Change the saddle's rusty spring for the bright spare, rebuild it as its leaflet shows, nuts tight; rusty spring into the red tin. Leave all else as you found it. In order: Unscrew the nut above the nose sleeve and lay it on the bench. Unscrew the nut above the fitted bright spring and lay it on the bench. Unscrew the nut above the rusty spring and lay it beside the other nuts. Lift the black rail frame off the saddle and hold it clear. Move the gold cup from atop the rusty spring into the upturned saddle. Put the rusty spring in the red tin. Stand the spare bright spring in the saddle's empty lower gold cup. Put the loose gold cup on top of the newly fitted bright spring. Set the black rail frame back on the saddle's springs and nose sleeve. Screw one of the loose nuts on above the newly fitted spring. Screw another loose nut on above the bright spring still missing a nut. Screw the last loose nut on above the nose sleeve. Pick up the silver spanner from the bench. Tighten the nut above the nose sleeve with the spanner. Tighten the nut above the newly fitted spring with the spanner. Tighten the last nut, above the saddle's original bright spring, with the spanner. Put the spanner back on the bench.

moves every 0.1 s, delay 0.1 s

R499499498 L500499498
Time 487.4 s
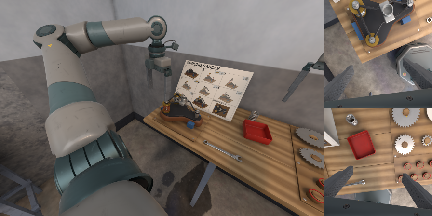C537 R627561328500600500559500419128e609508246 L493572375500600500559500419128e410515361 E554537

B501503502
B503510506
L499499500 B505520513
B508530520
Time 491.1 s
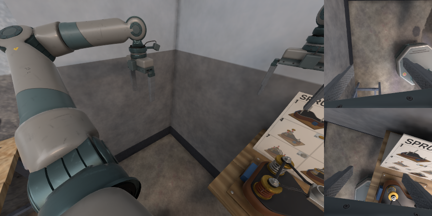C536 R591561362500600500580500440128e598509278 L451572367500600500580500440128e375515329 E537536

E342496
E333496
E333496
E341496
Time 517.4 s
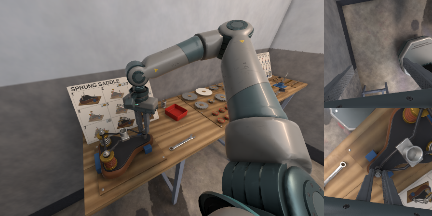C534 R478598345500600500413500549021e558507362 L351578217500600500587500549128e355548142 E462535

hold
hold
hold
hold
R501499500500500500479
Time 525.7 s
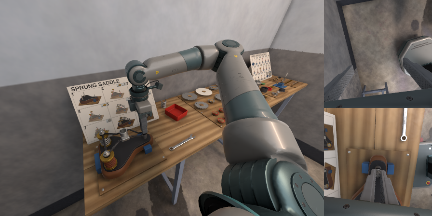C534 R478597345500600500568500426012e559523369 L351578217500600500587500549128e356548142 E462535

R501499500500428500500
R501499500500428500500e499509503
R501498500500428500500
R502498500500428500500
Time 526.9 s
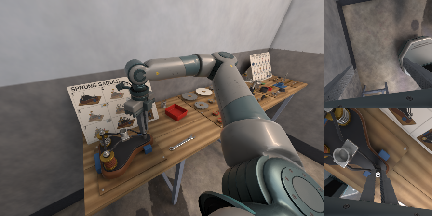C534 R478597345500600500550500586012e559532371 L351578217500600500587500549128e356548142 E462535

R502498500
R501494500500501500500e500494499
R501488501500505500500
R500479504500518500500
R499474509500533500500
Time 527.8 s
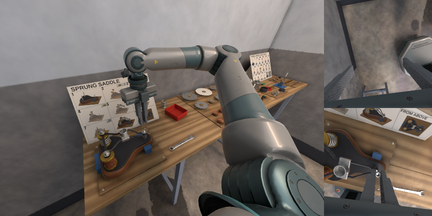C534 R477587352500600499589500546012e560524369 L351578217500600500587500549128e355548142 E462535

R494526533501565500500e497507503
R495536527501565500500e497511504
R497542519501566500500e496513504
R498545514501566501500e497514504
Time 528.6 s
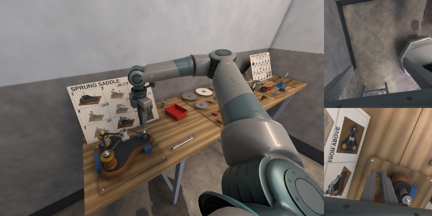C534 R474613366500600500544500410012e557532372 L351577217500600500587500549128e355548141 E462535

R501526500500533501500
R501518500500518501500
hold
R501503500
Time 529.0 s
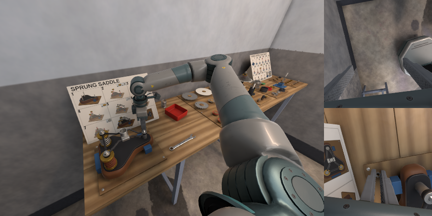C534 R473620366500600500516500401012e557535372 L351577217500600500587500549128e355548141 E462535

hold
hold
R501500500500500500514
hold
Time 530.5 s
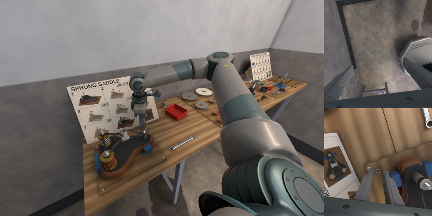C534 R473609366500600500489500401026e557527370 L351578217500600500587500549128e355548141 E462535

R479435483500561500500e478456487
R471440477500562500500e469454485
R462451469500562500500e458456484
R455463463500562500500e449458482
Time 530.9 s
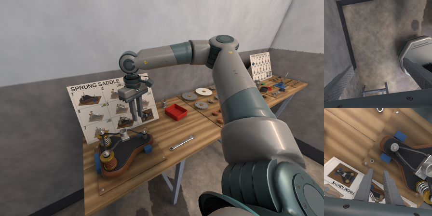C534 R465588361500600500428500431026e549512366 L351577217500600500587500549128e355548142 E462535

R449479459500562500500e442463480
R447491457500562500500e437467477
R447504458500561500500e436473476
R451512460500558500500
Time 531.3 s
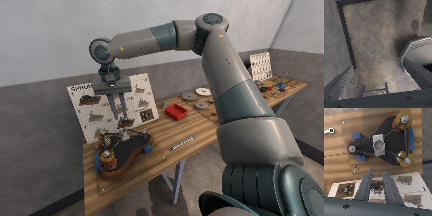C534 R448581347500600501400500494026e529500359 L351578217500600500587500549128e356548142 E462535

R462517469500548501500
R474519478500535501500
R487518489500520501500
R495516495
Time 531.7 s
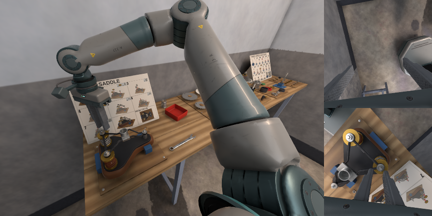C534 R435588337501600501412501548026e515497353 L352578218500600500587500549128e356548142 E462535

R500510499
hold
hold
hold
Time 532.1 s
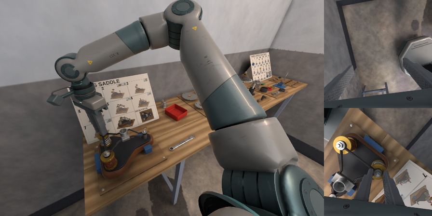C534 R435591337501600500413500550026e514498354 L351578217500600500587500549128e356548142 E462535

R501500499500500501474
hold
hold
R501499500
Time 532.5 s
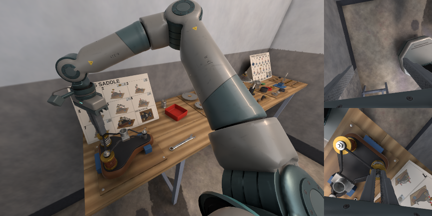C534 R435591337500600500413500550012e514498354 L351578217500600500587500549128e356548142 E462535

R501499500500496500500
R501499500500476500500
R501499500500453500500
R501499500500435500500
R501499500500428500500e501523514
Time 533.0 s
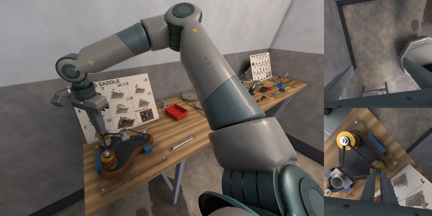C534 R435591337500600500401500511012e515502357 L351578217500600500587500549128e356548142 E462535

R501499500500426500500
R501499500500426500500
R501499500499426500500
R501499500499426500500e499523511
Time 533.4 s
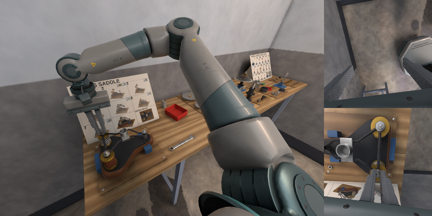C534 R435591337500600501420500441012e516510361 L351578217500600500587500549128e356548142 E462535

R501499499499425500500
R501499499500425500500
R501499499500425500500
R501499499499426500500e498519507
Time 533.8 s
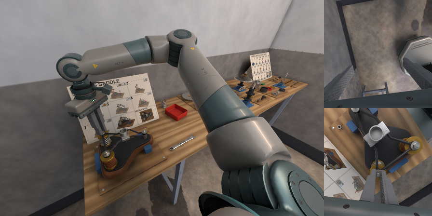C534 R435591336500600500493500400012e515517364 L351578217500600500587500549128e356548141 E462535

R501499499499426500500
R501499499499426500500
R501499499499426500500
R501499499499425500500e496517505
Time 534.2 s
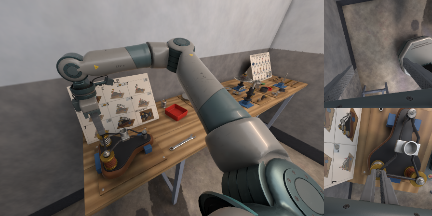C534 R435590337500600500570500429012e515523366 L351578217500600500587500549128e356548141 E462535

R501499499499425500500
R501499499500425500500
R501499499500426500500
R501499499500426500500e496516503
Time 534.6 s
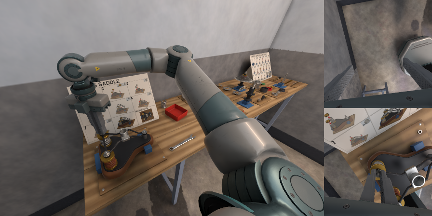C534 R435591337500600500598500517012e514528367 L351578217500600500587500549128e356548141 E462535

R501499499500426500500
R501499499500426500500
R501499499500425500500e496513502
R501499499500429500500
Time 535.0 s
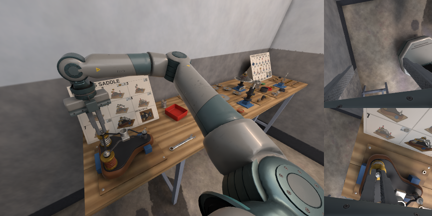C534 R435591337500600500561500579012e513533368 L351578217500600500587500549128e356548141 E462535

R501499499500449500500
hold
R502499499500490500500
hold
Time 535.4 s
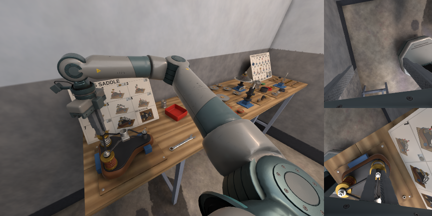C534 R435591336500600500510500599012e513535369 L351578217500600500587500549128e356548141 E462535

hold
hold
R501499499500500500510
R501499499500501500509
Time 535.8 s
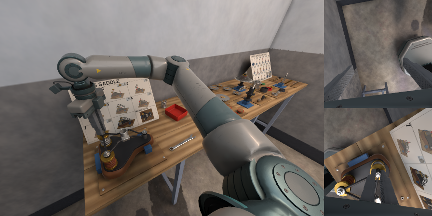C534 R435591336500600500509500600015e513535369 L351578217500600500587500549128e356548141 E462535

hold
hold
R502500500500513500500
R502499500500536500500
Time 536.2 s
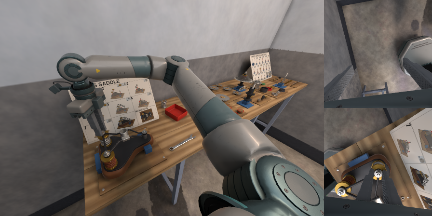C534 R435591336500600500512500599021e513535369 L351578217500600500587500549128e356548141 E462535

R502499500500558500500e502489498
R502499500500570500500
R501499500500574500500
R501499500500576500500e502486497
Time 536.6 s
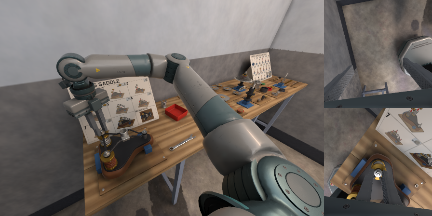C534 R435591336501600500566499575021e513531368 L351578217500600500587500549128e356548142 E462535

R501499500500576501500
R501499500500576501500
R502499500500576501500e502485496
R501499500499576501500
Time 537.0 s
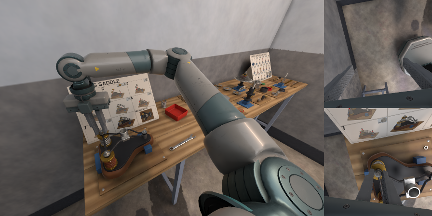C534 R435591336500600500599500486021e514526367 L351578217500600500587500549128e356548142 E462535

R501499500500576500500
R501499500500576500500e501484495
R501499499500576500500
R502499499500576501500
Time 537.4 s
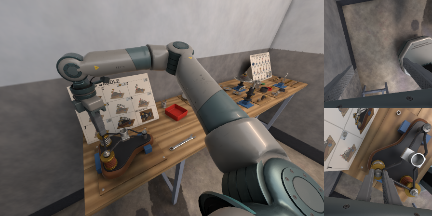C534 R435591336501600500562500422021e515520365 L351578217500600500587500549128e356548142 E462535

R502499500500575501500e502481493
R502499500500575501500
R501499500500576500500
R501499500500576500500
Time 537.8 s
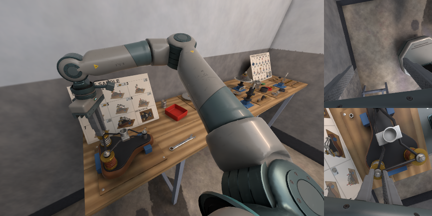C534 R435591336500600500480500402021e516514363 L351578217500600500587500549128e356548142 E462535

R501499500500576500500e498479489
R502499500500576500500
R502499499500576500500
R502499500500576500500
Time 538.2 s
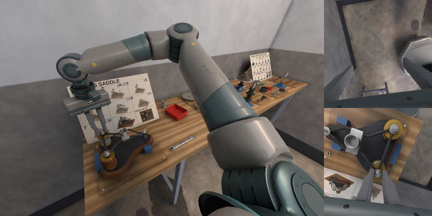C534 R435591336500600500412500453021e516507359 L351578217500600500587500549128e356548142 E462535

R501499500500575500500e496475484
R501499500500575500500
R501499500501563500500
R501498500501540500500
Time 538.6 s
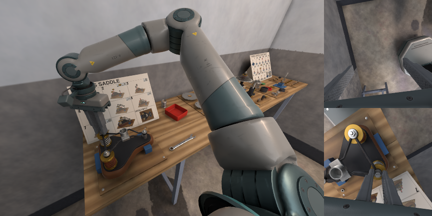C534 R435591336500600500407500536021e515498354 L351578217500600500587500549128e356548142 E462535

hold
R502499500
hold
hold
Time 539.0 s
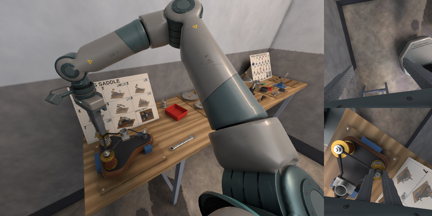C534 R435590337500600500419500558021e514497353 L351578218500600500587500549128e356548142 E462535

R501499500500500500479
hold
hold
hold
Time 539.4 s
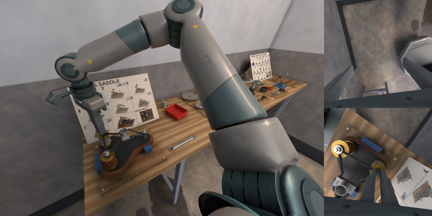C534 R435590337500600500419500558012e514497353 L351578218500600500587500549128e356548142 E462535

R501499500500496500500
R501499500500475500500
R501499500500452500500
R502499500500434500500
R501499500499427500500
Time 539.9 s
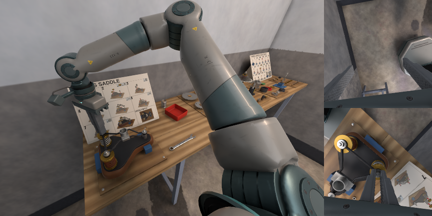C534 R435590336500600501402500519012e515501356 L351578218500600500587500549128e356548142 E462535

R501499500499425500500e501525515
R501499500499425500500
R501499500499425500500
R501499500499424500500
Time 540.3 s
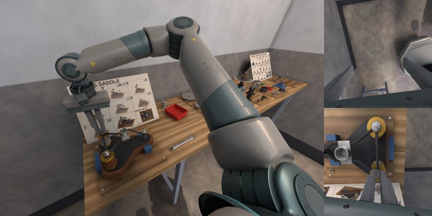C534 R435590337500600500422501438012e515509361 L351578217500600500587500549128e356548142 E462535

R501499500499424500500e499522510
R501499500499424501500
R501499500499424501500
R501499499500424501500
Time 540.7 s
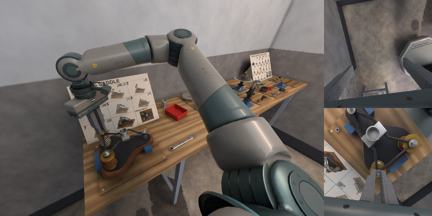C534 R435590337500600500497500400012e515516364 L351578217500600500587500549128e356548142 E462535

R501499499500424500500e497519507
R501499499500425500500
R501499499500425500500
R501499499499424500500e496518505
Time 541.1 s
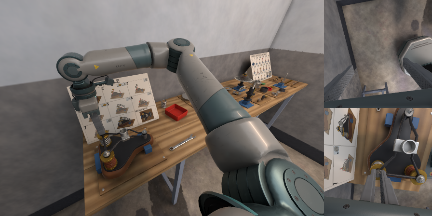C534 R435590337500600500567500426012e515523366 L351578217500600500587500549128e356548141 E462535

R501499499499424500500
R501499499499424500500
R501499499500424500500e496516503
R501499499500424500500
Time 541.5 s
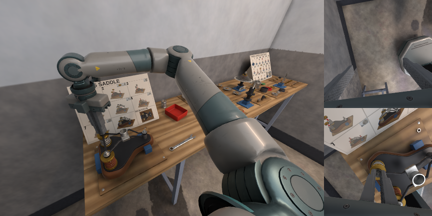C534 R435591337500600500600500503012e514528367 L351578217500600500587500549128e356549141 E462535

R501499499500424500500
R502499499500424500500
R502499499500424500500e495514502
R502499499500428500500
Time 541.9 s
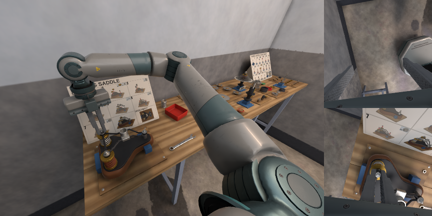C534 R435590337500600500561500579012e513533368 L351577217500600500587500549128e356548142 E462535

R502499499500449499500
R502499499500472499500
hold
hold
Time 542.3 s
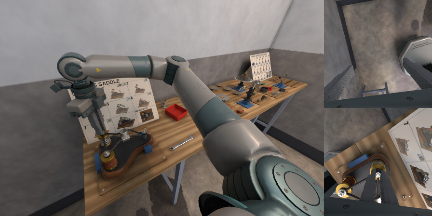C534 R435590336500600500511500599012e513535369 L352578217500600500587500549128e356548141 E462535

hold
hold
R502499499500500500510
R502499499500500500509
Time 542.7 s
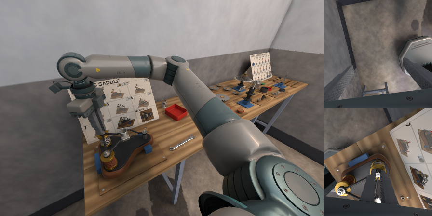C534 R435590336500600500509500600022e513535369 L352578217500600500587500549128e356548142 E462535

hold
hold
R501499500500513500500
R501499500500537500500e500491498
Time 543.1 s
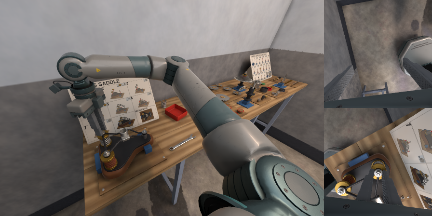C534 R435590336500600500512500599021e513535369 L351578217500600500587500549128e356548142 E462535

R501499500500559500500
R502499500500571500500
R502499500500574500500
R502499500500575500500e502487497
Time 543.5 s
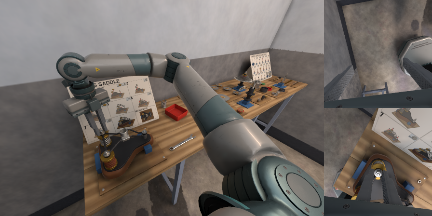C534 R435590336501600500581499558021e513531368 L351578217500600500587500549128e356548142 E462535

R501499500500576500500
R501499500500576501500
R501499500500576501500e502485496
R501499500500576501500
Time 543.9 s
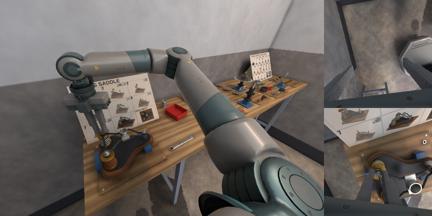C534 R435590336500600500599500486021e514526367 L351577217500600500587500549128e356548142 E462535

R502499500500576500500
R501499499500576500500e501483495
R501499499500576500500
R501499500500576501500
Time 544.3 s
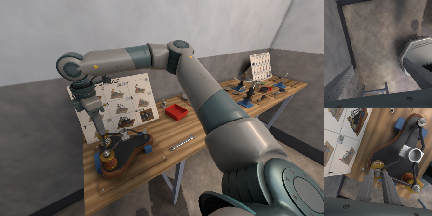C534 R435590336501600500553500415021e515521365 L351578217500600500587500549128e356548142 E462535

R502499500500576501500e501482493
R502499500500575501500
R502499500500575500500
R501499500500576500500e500480491
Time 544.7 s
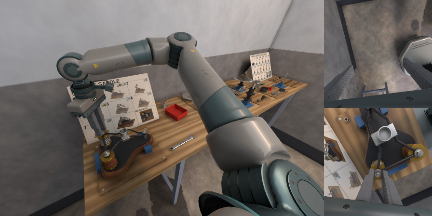C534 R435590336500600500469500405021e516514363 L351578217500600500587500549128e356548142 E462535

R501499500500576500500
R501499500500576500500
R502499500500576500500e498477487
R502499500500576500500
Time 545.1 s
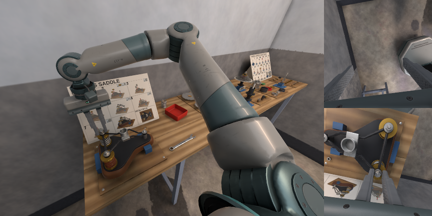C534 R435590336500600500407500463021e516507360 L351578217500600500587500549128e356548142 E462535

R501498500500576500500
R501499499500576500500
R501499500500562500500
R501499500501539500500
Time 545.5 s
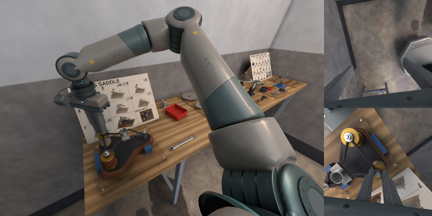C534 R435590336500600500411500545021e515499355 L351578217500600500587500549128e356548142 E462535

hold
R502499500500505500500
hold
hold
